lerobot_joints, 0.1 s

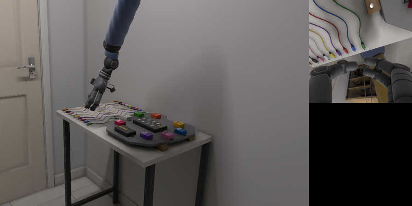R joints 96 37 -137 97 -42 26 -74, 646 -234 910, -34 30 -89, -72 -69 5, 13, tips 0 -19 159, 15 17 160, -15 17 160. Torso joints 914. Base. Camera -452 -1096 1335, 88 39 -27, 42 -91 6
{"j1.pos": 95.8, "j2.pos": 37.1, "j3.pos": -137.3, "j4.pos": 97.0, "j5.pos": -41.8, "j6.pos": 26.0, "j7.pos": -74.5, "grip.pos": 9, "thumb_x.pos": 0.0, "thumb_y.pos": -18.7, "thumb_z.pos": 158.6, "index_x.pos": 15.2, "index_y.pos": 17.0, "index_z.pos": 159.7, "middle_x.pos": -15.2, "middle_y.pos": 17.0, "middle_z.pos": 159.7, "t1.pos": 914.2, "forward.pos": 0.0, "left.pos": 0.0, "turn_left.pos": 0.0}

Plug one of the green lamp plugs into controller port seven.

{"j1.pos": 92.4, "j2.pos": 38.0, "j3.pos": -134.1, "j4.pos": 95.4, "j5.pos": -44.0, "j6.pos": 24.7, "j7.pos": -76.5, "grip.pos": 9, "thumb_x.pos": 0.0, "thumb_y.pos": -18.6, "thumb_z.pos": 158.7, "index_x.pos": 15.2, "index_y.pos": 18.1, "index_z.pos": 160.1, "middle_x.pos": -15.2, "middle_y.pos": 18.1, "middle_z.pos": 160.1, "t1.pos": 914.0, "forward.pos": 0.0, "left.pos": 0.0, "turn_left.pos": 0.0}
